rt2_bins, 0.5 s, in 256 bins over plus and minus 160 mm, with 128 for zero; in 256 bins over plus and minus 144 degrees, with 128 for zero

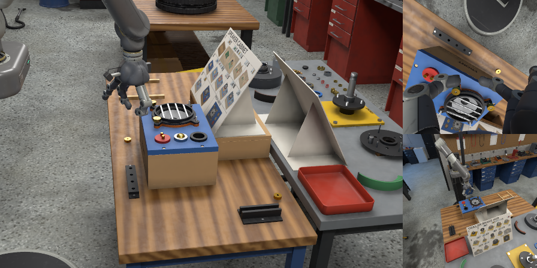R 481 42 1006, -1 -1 -100, -51 86 -1, 36, tips 0 -31 157, 30 124 157, 0 28 160, -30 124 157. Base. Camera 431 -1405 1694, 17 87 -47, 99 -16 5

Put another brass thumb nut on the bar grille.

0 123 179 95 130 126 118 195 128 128 128 128 128 128 128 128 128 128 128 128 128 128 128
